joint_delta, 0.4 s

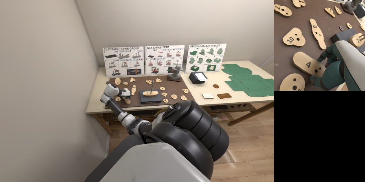R joints 20 -2 76 -39 -100 93, 453 -324 31, 0 0 -100, -14 -99 0, 23, tips 15 20 124, 15 72 125, 6 44 71, -10 40 62, -21 39 56. Torso joints 446. Base. Head -45 50. Camera 46 -58 694, 45 -45 -77, -71 -71 0

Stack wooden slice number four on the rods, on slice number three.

R547530532524495376485t501511498i502488498m500500496r500500496l500500498 B500500500 E500500
